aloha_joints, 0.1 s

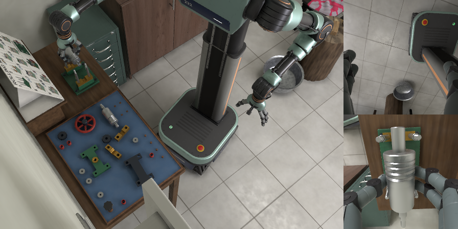R joints 4 44 86 43 -91 11, 432 -499 1001, 0 -1 -100, 97 -24 1, 33, tips 0 -25 146, 12 25 147, -12 25 147. L joints -57 21 118 13 -60 101, 93 309 874, 0 0 -100, 0 -100 0, 126, tips 0 75 145, 12 -74 147, -12 -74 147. Torso joints 932. Base. Camera 996 494 2446, -37 -27 -89, -62 79 2
[-0.987, 0.368, 2.052, 0.232, -1.047, 1.764, 1.00, 0.000, 0.075, 0.145, 0.012, -0.074, 0.147, -0.012, -0.074, 0.147, 0.065, 0.766, 1.503, 0.757, -1.581, 0.197, 0.26, 0.000, -0.025, 0.146, 0.012, 0.025, 0.147, -0.012, 0.025, 0.147, 0.932, 0.000, 0.000, 0.000]

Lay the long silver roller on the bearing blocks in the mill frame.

[-0.987, 0.370, 2.051, 0.234, -1.044, 1.764, 1.00, 0.000, 0.075, 0.145, 0.012, -0.074, 0.147, -0.012, -0.074, 0.147, 0.073, 0.751, 1.479, 0.748, -1.578, 0.182, 0.14, 0.000, -0.009, 0.140, 0.012, 0.012, 0.143, -0.012, 0.011, 0.143, 0.932, 0.000, 0.000, 0.000]
